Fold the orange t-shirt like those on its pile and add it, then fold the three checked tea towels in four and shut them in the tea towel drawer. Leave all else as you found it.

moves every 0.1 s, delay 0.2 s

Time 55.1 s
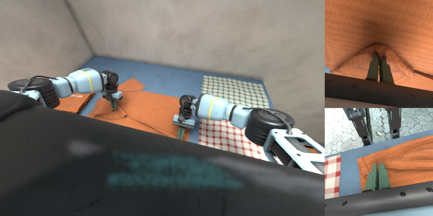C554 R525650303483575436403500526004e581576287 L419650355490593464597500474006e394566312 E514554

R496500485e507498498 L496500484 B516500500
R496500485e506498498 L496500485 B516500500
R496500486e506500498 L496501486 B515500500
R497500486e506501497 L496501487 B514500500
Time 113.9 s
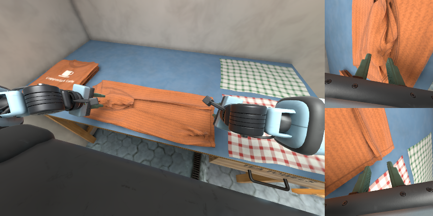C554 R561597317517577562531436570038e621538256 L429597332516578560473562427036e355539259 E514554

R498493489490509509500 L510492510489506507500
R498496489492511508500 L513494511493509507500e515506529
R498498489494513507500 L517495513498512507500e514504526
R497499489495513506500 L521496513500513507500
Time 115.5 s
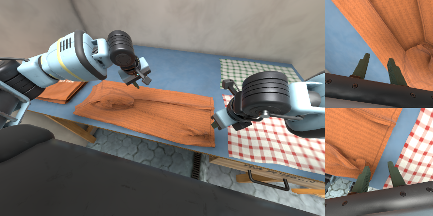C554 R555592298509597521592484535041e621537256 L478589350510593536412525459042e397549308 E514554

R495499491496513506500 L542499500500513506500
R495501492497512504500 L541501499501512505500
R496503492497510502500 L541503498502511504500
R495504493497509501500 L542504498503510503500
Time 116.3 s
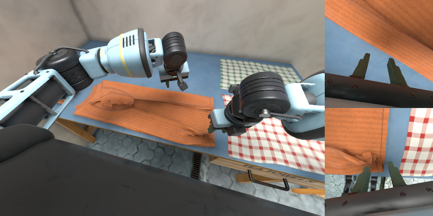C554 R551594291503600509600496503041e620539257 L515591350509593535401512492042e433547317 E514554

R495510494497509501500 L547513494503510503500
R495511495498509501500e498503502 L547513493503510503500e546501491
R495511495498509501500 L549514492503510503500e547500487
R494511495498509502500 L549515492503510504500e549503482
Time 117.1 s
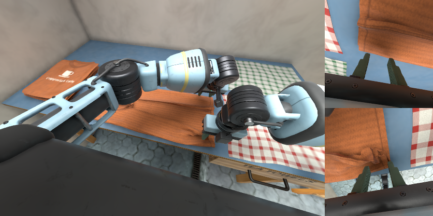C554 R547603287500600501597500477041e618544259 L555602344510592539402502521042e472549308 E514554

hold
R500500500 L500500500
hold
L500500500
R500503499 L500502502
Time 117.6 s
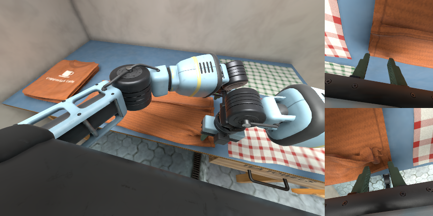C554 R546604286500600501597500474041e618545259 L560604343510591539403500525042e480550303 E514554

R499506498 L499505504
R499508497499500499500 L499508505
R499510497 L499510506
R500509498 L500508506
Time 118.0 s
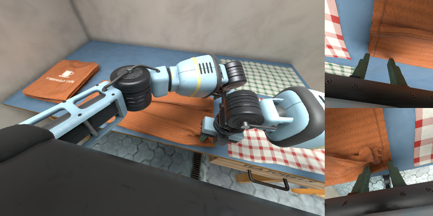C554 R546606286500600500597500474041e618546259 L560605344510591539403500525042e480550303 E514554

R500506498 L500505504500501500500
R500503499 L500502502
hold
hold
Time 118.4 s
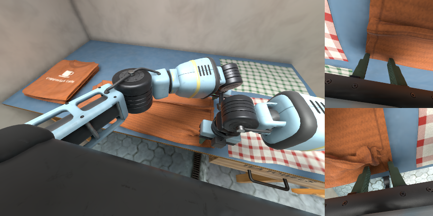C554 R546609285501600500597499474041e617548259 L560608346511591539403500526042e481552303 E514554

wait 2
L500501500
R500502500 L500502500
R500503500 L500503501
R500503500 L501503501
R500503500 L501503501
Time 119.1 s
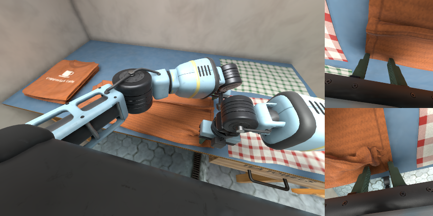C554 R546610285501600500597499474041e617548259 L560609346511591539403500526042e481552303 E514554

R500503500 L500503501
R500503500 L500503501
R500503500500500500496 L500502502500500500495
L500502501
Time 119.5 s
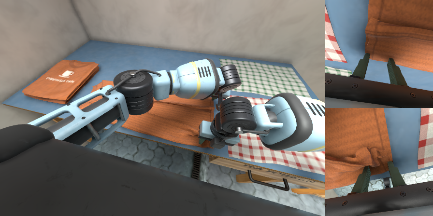C554 R546611285501600500597499474041e617549259 L560610347511591539403500526042e481553302 E514554

R499502500499500500494 L498502501500500500490
R498502500 L497503502
R497503501500500500495 L497503502500500500497
L497503501
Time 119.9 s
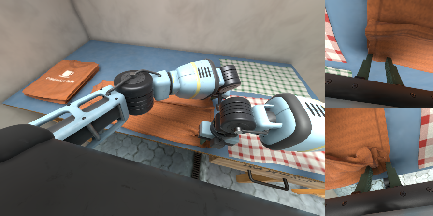C554 R546611285501600500597499474031e617549260 L560610347511591539403500526030e481553302 E514554

R498502500500500501495 L497503502500500500493
R497502500 L496503502
R497503501500500500493 L496503502499499501496
R497503501
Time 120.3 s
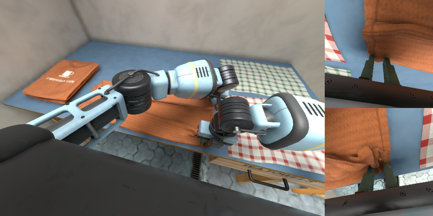C554 R545611285501600500597499474022e617549260 L559610348512591540403501526020e480553303 E514554

R497503500499500500495 L497503501500500500493
R497502500 L496504502500500500500
R497502501500500500496 L496504502
R497503501 L496503501499500501497
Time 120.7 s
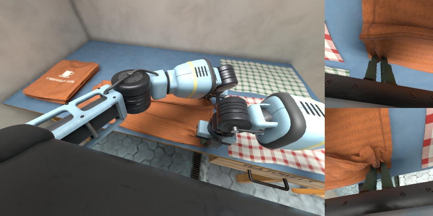C554 R544611286501600500597499474011e615550261 L558610348511591539403501526010e479553304 E514554

R497503501499500501495 L496504501500500501495
R497503501499500501500 L497504502
R497503500 L496504502
L496504502499499500500
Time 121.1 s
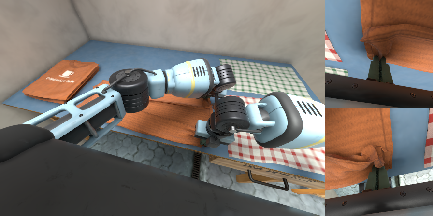C554 R543611286501600500597499474002e615550262 L557610348511591540403500526003e478553304 E514554

hold
R499503500 L498503501
hold
L499504501
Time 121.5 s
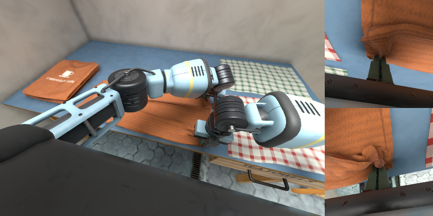C554 R542611286500600500597500474002e614550262 L557610348511591539403501526003e477554305 E514554

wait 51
R497495500 L496496502
R494486501 L494488503
R490477502500500499500 L491478504
R488472502 L488472503499500499500
R485470502499499498500 L485470504
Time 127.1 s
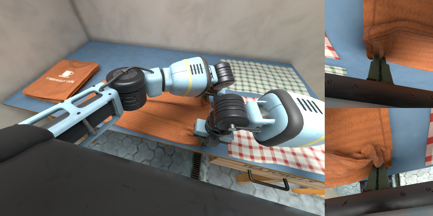C554 R541608286500600500597500474002e613549263 L555608349511591539403501525003e476552306 E514554

R483471503 L484472505499500499500
R481473504499500498500 L482473506500500498500
R480474505499500498500 L480474506500500498500
R478475506499500498500 L478475506499500498500
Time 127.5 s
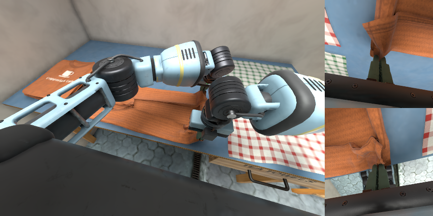C554 R535596287503600499597497475002e608542269 L550596350512592538403502526003e469547310 E514554

R477475506500500498500 L478476506499500498500
R477476505500500498500e475482513 L477476506499499498500
R476476506499500498500e473481512 L477476506499500498500e477487507
R476477506499500498500 L476477506499500498500
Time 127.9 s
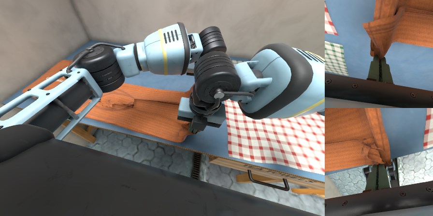C554 R526585290506600498597494475002e597536276 L540585353515591538404505526003e458543314 E514554

R476478506499500498500 L476478507499500498500
R476478506500500497500 L476479507499500498500
R476478506500500497500e471468503 L476478507499500498500
R475479506499500498500 L476478506499500497500
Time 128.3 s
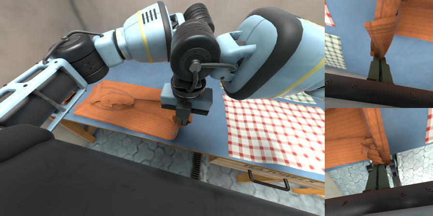C554 R516574292509600497596491475002e585528280 L530574355518591537404509525003e447538317 E514554

R475479506499500498500e470473500 L475478507
R475480506499499498500e470474498 L475480507499500498500
R476480506500500498500 L476480507499499497500
R480485505500500498500 L481485505
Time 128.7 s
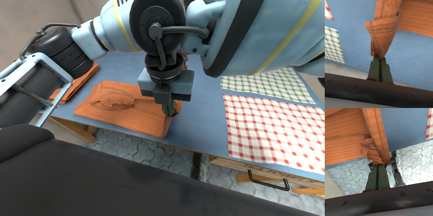C554 R505565295513599496596487475002e572516282 L520565358521591536404513526003e437535318 E514554

R486490504e480489498 L487489504500500499500
R494494502e490490497 L494495502
R499498500500500500500
hold
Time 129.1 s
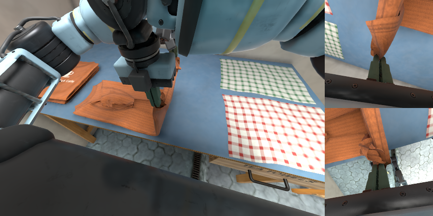C554 R496559297515599496596484475002e562509281 L512558360524590535404516525003e430533317 E514554

hold
hold
hold
L500500500
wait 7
R502500500 L502500499 B500502500
R503500499 L503500499 B500503500
R504500499 L504500499 B500504500
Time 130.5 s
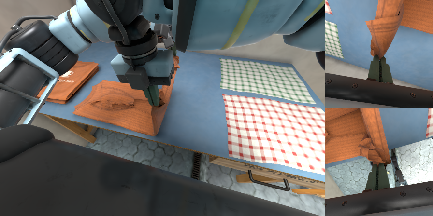C554 R496558297515599496596484475002e561508280 L511558361524590535404516525003e429533317 E514554

R505500499 L505500499 B500505500
R507500498 L507500498 B500507500
R507500498 L507500498 B501508500
R507500498 L508500498 B501509500
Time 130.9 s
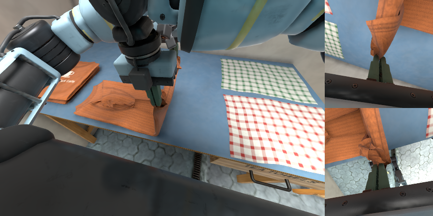C554 R498558297515599496596484475002e563508280 L513558360524590535404516525003e431532317 E514554

R509500498 L509500498 B500510500
R511500497 L510500497 B500511500
R512499496 L511499495 B500512500
R512500496 L512500496 B501513499
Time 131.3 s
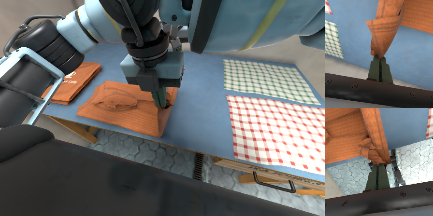C554 R501558296515599496596484475002e567508279 L516558359524591535404516525003e434532317 E514554

R513500497 L513500497 B501514499
R514500497 L514500497 B501514500
R514500496 L514500496 B500515500
R515500495 L515500495 B500515500
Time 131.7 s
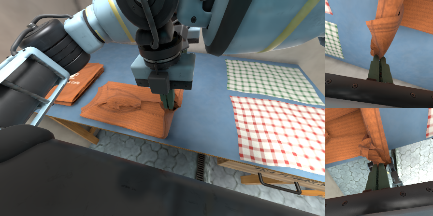C554 R507558294515599496596484475002e572508279 L521558357524590535404516525003e438532317 E514554

R515499495 L515500495 B500516500
R516499496 L516500495e513494498 B501517500
R516500496 L516500496 B501517500
R516500495 L516500495 B501517499
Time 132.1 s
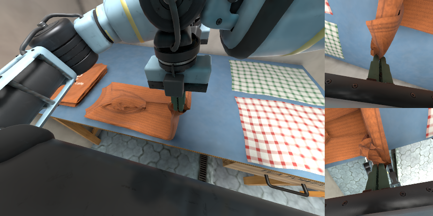C554 R513558292515599496596484475002e579508277 L528557356524590535404516525003e444531317 E514554

R517500495 L516500495 B500517499
R517500495 L517499495 B500517500
R516500495 L516500495 B500517500
R516500496 L516500495 B501517500
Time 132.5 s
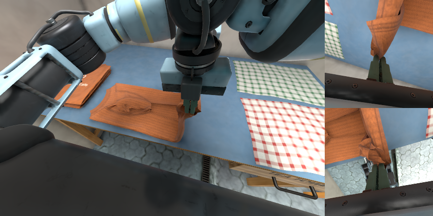C554 R520558290515599496596484475002e586508275 L535558353524591535404516525003e450530316 E514554

R516500496 L516500496 B501517500
R516500496 L516500496 B501516500
R516499496 L515500495 B500516500
R515499496 L514500495 B500516500
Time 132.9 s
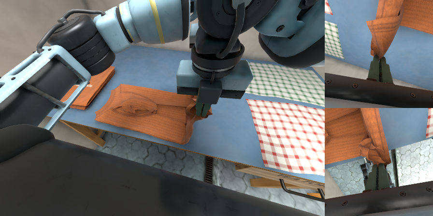C554 R527558288515599496596484475002e592509272 L542558351524591535404516525003e457529314 E514554

R514500496500500499500 L514500496 B501515499
R513500496 L513500497 B501514499
R513500497 L513500497 B500513500
R512500496 L512500496 B500512500
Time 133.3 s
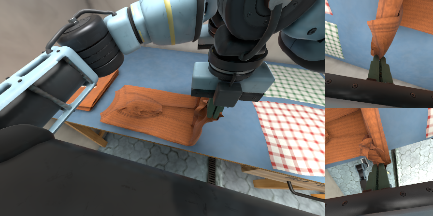C554 R533558287516599496595484475002e598510269 L548558350524590535404516525003e463529312 E514554

R511500496 L511499496 B500512500
R511500498 L510500497 B501511500
R509500498 L509500498 B501510500
R508500498 L508500498 B500508500
